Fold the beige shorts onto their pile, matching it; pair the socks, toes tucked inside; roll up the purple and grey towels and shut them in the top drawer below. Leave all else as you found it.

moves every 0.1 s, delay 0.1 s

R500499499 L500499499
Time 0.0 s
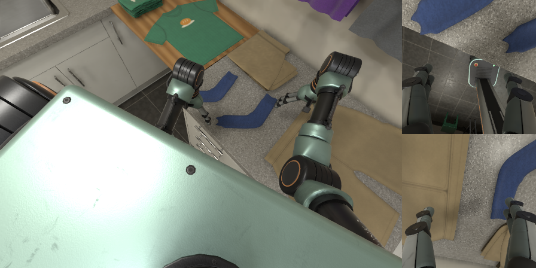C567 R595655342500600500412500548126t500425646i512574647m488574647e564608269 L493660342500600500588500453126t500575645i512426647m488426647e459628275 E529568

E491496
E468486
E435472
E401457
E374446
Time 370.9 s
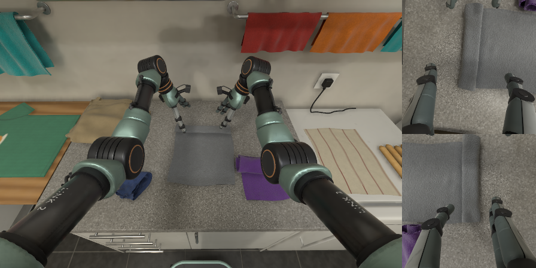C549 R524632388463593499499501600106t500438650i512564652m488559654e553591310 L484632390538593501501500400126t500576645i512431650m488425647e455588310 E500550

Rt500484494i500514494m500518493 Li500495497
Rt500496498m500516492 Li500495496
R500499499t500505500i500501497m500505496 Lt500495500i500499496m500504499
R500500499t500514501i500491498m500493498 L500500498t500488500i500509497m500512500
R499501500t500515500m500490498 L501501499t500489500
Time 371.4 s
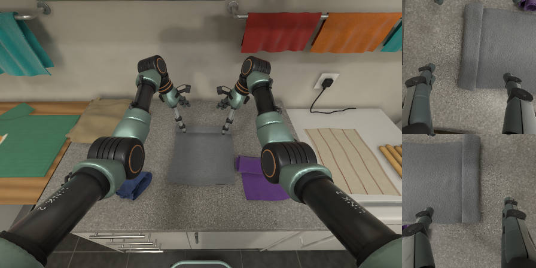C549 R524632388463593499499501600121t500430645i512568649m488568650e553591310 L484632390538593501501500400120t500570646i512433648m488432647e455588310 E500550

R499503500t500512500 L501503499t500490499i500509498m500510499
R499504500t500507500i500494499m500495499 L501503500t500493499i500510499m500510499
R499504500t500505500i500492499m500492499 L501504500t500494500i500511500m500510500
R498504500t500504500i500491499m500491499 L502504500t500494500i500512500m500512500
R498504500t500506500i500491499m500491499 L502504500t500493500i500512500m500512500
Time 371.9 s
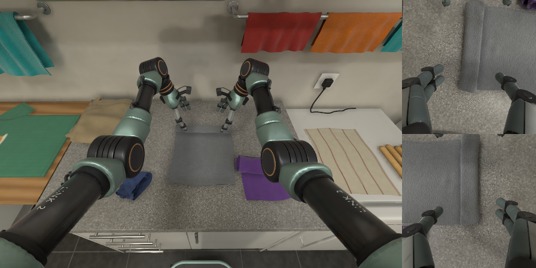C549 R523635389463593499499501600094t500444645i512555647m488555647e553590310 L485635391538593501501500400091t500557646i512450647m488449647e455587311 E500550

R498504500t500507500i500489499m500490499 L501505500t500492500i500510500m500511500
R498504500t500507500i500488500m500488500 L501505500t500492500i500505500m500505500
R499504500t500507500i500495500m500495500 L501504500t500492500i500503500m500504500
R499504499t500507500i500495500m500495500 L501504499t500492500i500502500
R499505499t500504500i500499500m500499500 L502504499t500496500i500507499m500507499
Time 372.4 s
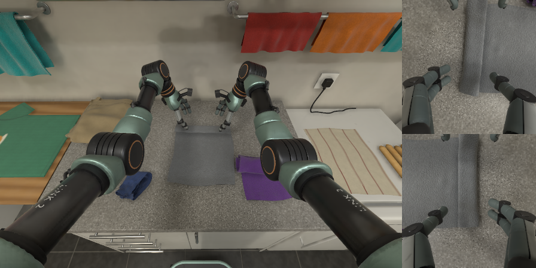C549 R523638390463593499499501600072t500454645i512543646m488543646e552589311 L486638392538593501501500400069t500545646i512459647m488459647e455585311 E500550

R499505499t500503500i500492500m500492500 L501504499t500501500i500501500m500501500
R499504500t500499500i500498500m500498500 L501504499t500495500i500503500m500503500
R499504499t500505500i500497500m500497500 L500505499t500498500i500498501m500498501
R499505499t500503500i500502500m500501500 L500505499t500498500i500498500m500498500
R500505499 L500504499
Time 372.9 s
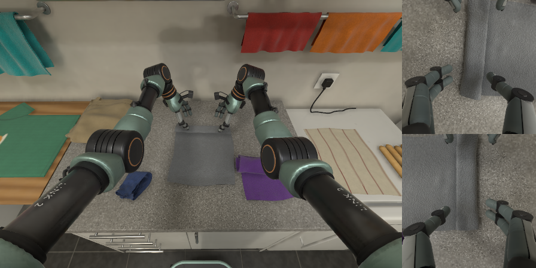C549 R522641390463593499499501600063t500458645i512538646m488539647e552588311 L486641392538593500501500400063t500541646i512461647m488461647e455583312 E500550

R500504499 L500504499
R500504499 L500504498
R500504499 L499504497
R500504499 L499504498
R501504498 L500505498
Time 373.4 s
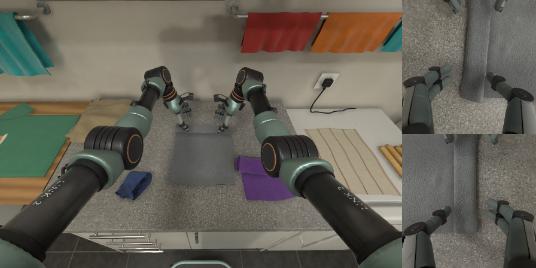C549 R522644391463593499498501600064t500459645i512540646m488539647e552587312 L486644393538593501501500400064t500541646i512460646m488460647e454581313 E500550

R501504498 L500503498
R500503497 L500501497
hold
hold
hold
hold
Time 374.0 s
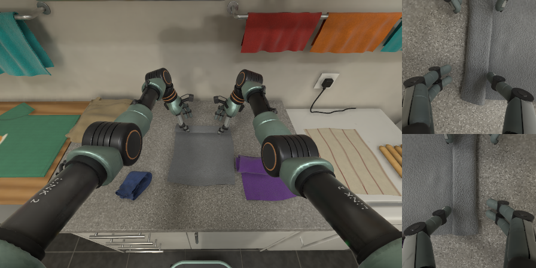C549 R522646391463593499499501600064t500459645i512540646m488539647e552587312 L486645393538593501501500400064t500541646i512460646m488460647e454579314 E500550

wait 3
R501500496 L499500494
R501501495 L499501492
R500503494 L500504491
R500504494 L500505492
R500508495 L500507494
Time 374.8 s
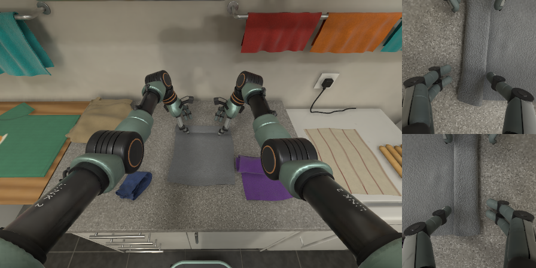C549 R522648389463593499499501600064t500459645i512540646m488539647e552590311 L486648391538593501501500400064t500541646i512460646m488460647e455585311 E500550

R500508497 L500507496
R500506498 L500506498
R500504498 L500504498
hold
hold
